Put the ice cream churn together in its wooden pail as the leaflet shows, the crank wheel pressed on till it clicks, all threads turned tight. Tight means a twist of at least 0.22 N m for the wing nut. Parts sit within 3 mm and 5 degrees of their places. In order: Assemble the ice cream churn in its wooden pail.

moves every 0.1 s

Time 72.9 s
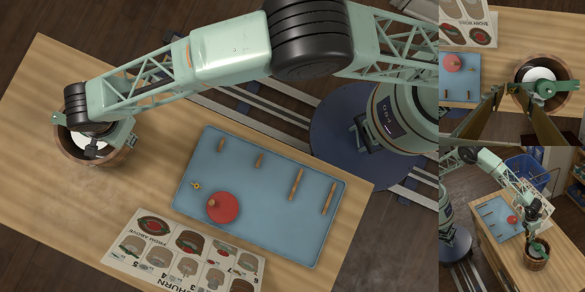C582 R439816299500600500408500540044e537665311

R500500500500461500500
R500500500500461500500
R500500500500461500500
R500500500500461500500
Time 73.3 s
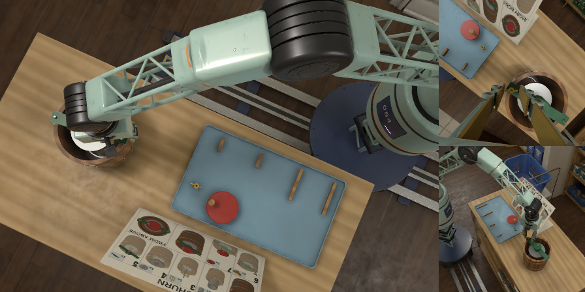C582 R439816299500600500402500480044e537665311

R500500500500461500500
R500500500500461500500
R500500500500461500500
R500500500500461500500
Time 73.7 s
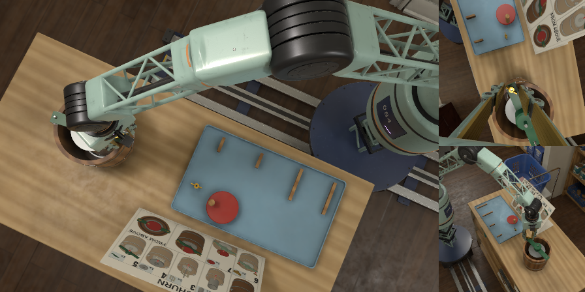C582 R439816299500600500431500427044e537665311

R500500500500461500500
R500500500500461500500
R500500500500461500500
R500500500500461500500
